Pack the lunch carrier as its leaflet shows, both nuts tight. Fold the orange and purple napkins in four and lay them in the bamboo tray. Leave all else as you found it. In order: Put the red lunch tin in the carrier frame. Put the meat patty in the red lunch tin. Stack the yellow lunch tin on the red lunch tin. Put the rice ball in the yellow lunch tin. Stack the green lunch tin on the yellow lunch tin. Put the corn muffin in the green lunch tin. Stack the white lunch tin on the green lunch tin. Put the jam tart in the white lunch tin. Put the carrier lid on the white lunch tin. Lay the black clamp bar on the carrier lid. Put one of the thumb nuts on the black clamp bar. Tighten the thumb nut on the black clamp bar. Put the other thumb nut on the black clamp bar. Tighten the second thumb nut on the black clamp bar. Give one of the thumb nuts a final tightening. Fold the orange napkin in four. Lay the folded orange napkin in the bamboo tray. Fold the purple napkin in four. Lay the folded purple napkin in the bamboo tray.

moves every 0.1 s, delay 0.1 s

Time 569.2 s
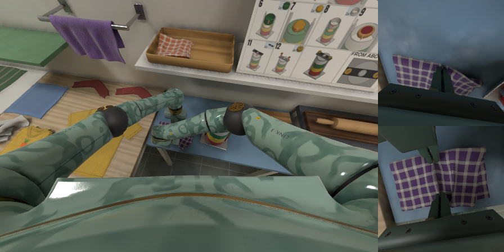C561 R477665318505596529598500481003e537576298 L482665341497599483598500480003e443581299

R501496499 L499496500
R500495499 L499495499
R500495499 L500494499
R500495500 L500494500
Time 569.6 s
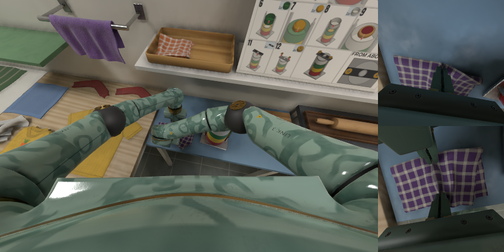C561 R478664318506596529598500481002e537575299 L482664341496599483598500480003e441580299

R500495500 L500495500
R500496499 L500496500
R500497499 L500497500
hold
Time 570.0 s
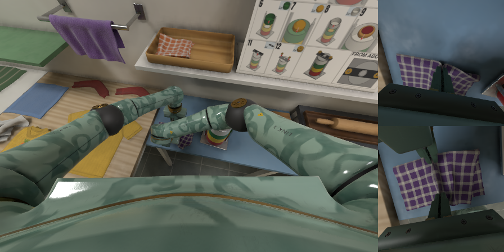C561 R478662317506596529598500481002e538574300 L482662341496599483598500480003e440580299

hold
hold
L500499499
hold
hold
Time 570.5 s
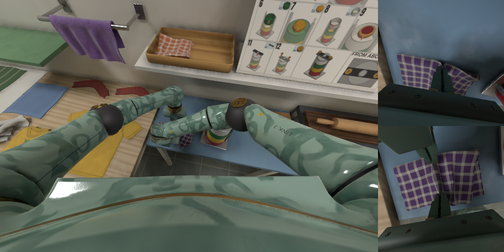C561 R478662318506596529598500481002e538574300 L482661341496599483598500480003e440579299

L500500500
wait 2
R501499498501500500500 L500499498
R501498496 L500498496
R501496493501499499500 L500497493501499500500
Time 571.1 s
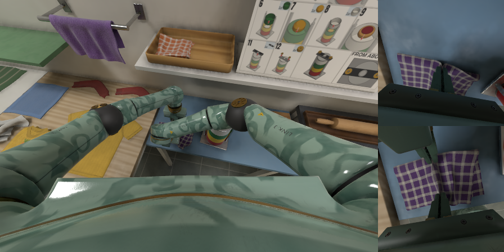C561 R478661317506595529598500481002e538574300 L482661340496599483598500480003e439580299

R501495490502499499500 L500495490501498500500
R501494489502498500500 L500494489501498500500
R502494489501497500500 L500494489501497500500
R503493489501497499500 L500493490501496500500e487496501
